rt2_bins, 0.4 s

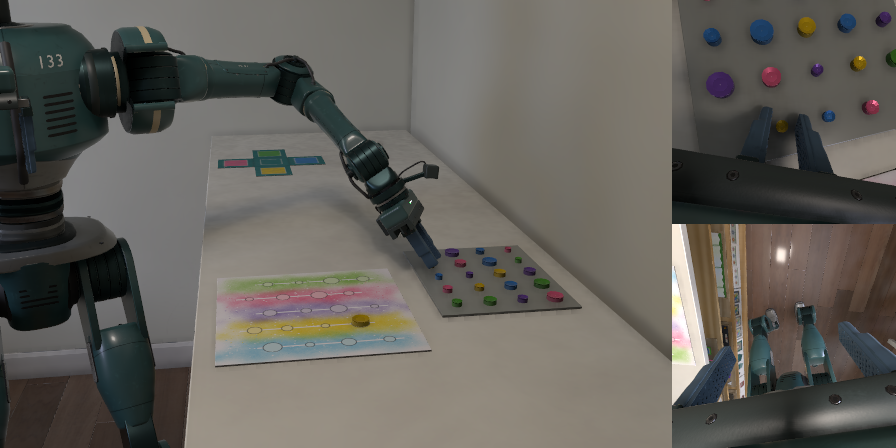R 347 -61 281, 0 0 -100, 0 -100 0, 110. L 316 645 24, 39 43 -82, 75 -66 0, 26. Base. Camera 1334 -53 510, -85 42 -33, 45 90 0

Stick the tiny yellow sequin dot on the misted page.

0 128 128 128 128 128 128 0 128 128 127 128 128 128 209 128 128 128
